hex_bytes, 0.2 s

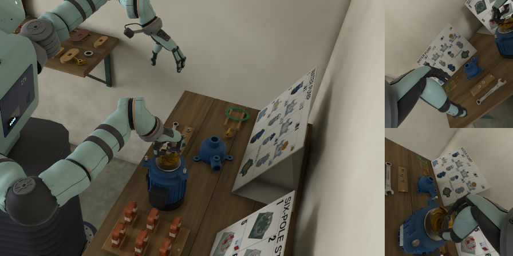R -5 756 728, 1 100 0, 94 -1 33, 10, tips 14 23 91, 15 53 91, 5 38 54. L -30 672 1037, 0 100 0, -96 0 27, 72, tips 13 3 104, 20 -82 105, 5 -82 105. Base. Camera 938, 5 67 74, 100 -8 0

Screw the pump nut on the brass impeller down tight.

800800800800800800A707E677180D7F18978018008008358008008008008008001AD800800800800800800800800800800800800
